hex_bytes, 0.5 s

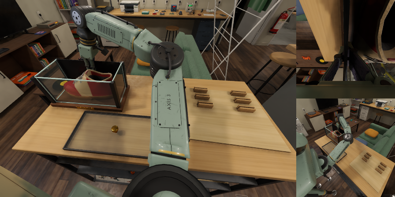R -293 350 531, -23 97 2, -9 0 -100, 4. Base. Head 21 47. Camera 468, 0 73 69, 100 0 0

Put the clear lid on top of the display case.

8037FE808800800800E21800800800800800
